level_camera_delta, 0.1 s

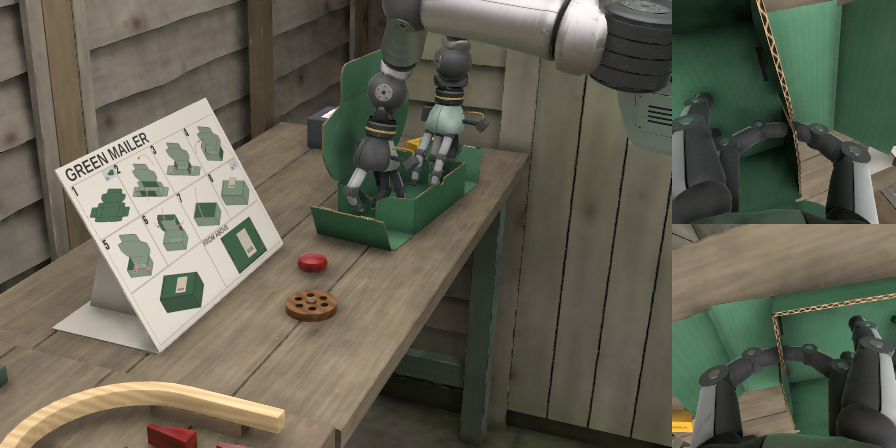R 230 655 1828, -5 100 -7, -55 -8 -83, 0, tips 0 -11 128, 23 79 145, 0 4 131, -23 77 145. L 64 670 1642, -16 98 -15, -69 -22 -69, 0, tips 0 14 130, 23 -83 142, 0 -4 130, -23 -83 143. Base. Camera 702, 0 39 92, 100 -1 0

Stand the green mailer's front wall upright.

R498504488500506501500t500513492i500500500m500475477r500500500 L488507497497507502501t500489493i500506503m500512493r500503502 B500500500
